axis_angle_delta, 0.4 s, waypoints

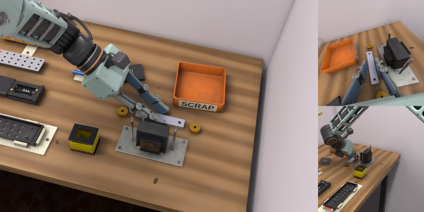R 607 -107 24, 13 -75 -65, -98 -18 0, 27. Camera 117 -292 727, 57 21 -79, 41 -91 6

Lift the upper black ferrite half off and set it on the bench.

position: 0.0 0.0 1.0; rotation: 1.00 0.07 0.00 0.2; gripper: 3.6
